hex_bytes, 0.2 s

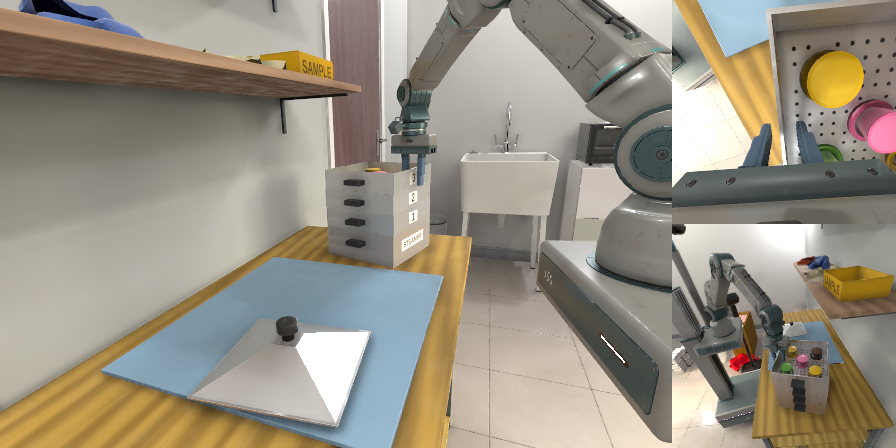R 203 163 997, 1 100 1, -79 0 61, 30. Camera 382, -1 27 96, 100 4 0

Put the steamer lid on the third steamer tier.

7FB804771800800800BAA
